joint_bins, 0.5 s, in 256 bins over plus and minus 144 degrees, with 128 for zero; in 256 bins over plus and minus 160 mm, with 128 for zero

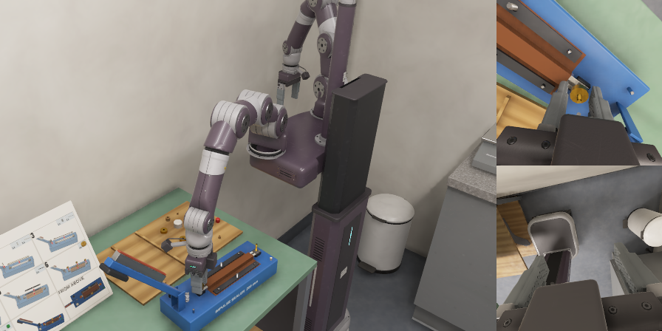R joints 20 7 13 133 0 27 -20, 303 -278 253, 0 0 -100, 0 -100 0, 94. L joints 106 55 12 81 0 33 99, -63 633 91, 0 -1 -100, -42 91 -1, 31. Torso joints 782. Base. Camera -810 1409 1127, 52 -68 -51, -77 -63 5

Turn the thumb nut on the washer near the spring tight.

128 128 128 128 128 128 128 255 128 128 129 128 128 128 167 77 128 128 128 128
